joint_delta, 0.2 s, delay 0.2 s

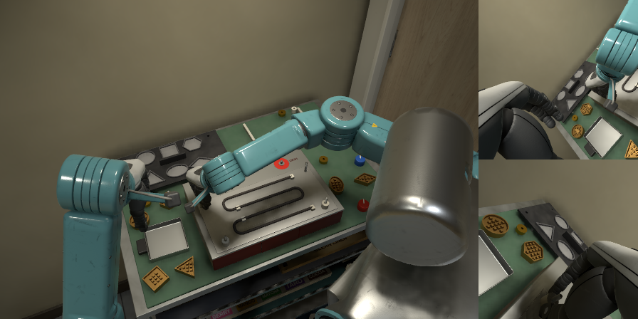R joints 111 -11 -94 71 62 -89 92, 571 111 916, 0 0 -100, 98 -17 0, 6, tips 16 31 124, 16 57 126, 6 45 63. L joints 99 49 -25 104 87 -115 17, 483 284 1141, 1 0 -100, -85 53 -1, 59, tips 15 -10 124, 21 -84 126, 4 -84 125. Torso joints 186. Base. Camera 65 411 1683, 52 -44 -73, -67 -74 -3

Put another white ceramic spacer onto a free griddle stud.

R498500498501498501501499t500499500i500500500m500500500 L500500500500500500500501t500500500i500500500m500500500 B500500500
